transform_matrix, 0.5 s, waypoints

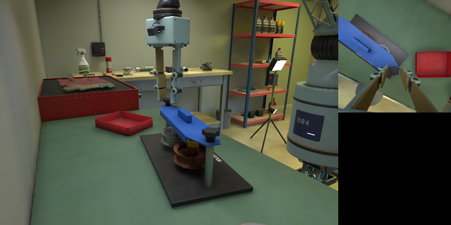R 786 -95 161, -1 0 -100, 34 -94 0, 47. Camera 1119 573 314, -43 -86 -28, -89 45 0
matrix: 0.942 0.336 -0.005 0.786 0.336 -0.942 -0.003 -0.095 -0.006 0.001 -1.000 0.161; gripper: 0.047

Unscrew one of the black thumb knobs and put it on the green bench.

matrix: 0.942 0.336 -0.005 0.785 0.336 -0.942 -0.003 -0.095 -0.006 0.001 -1.000 0.161; gripper: 0.005
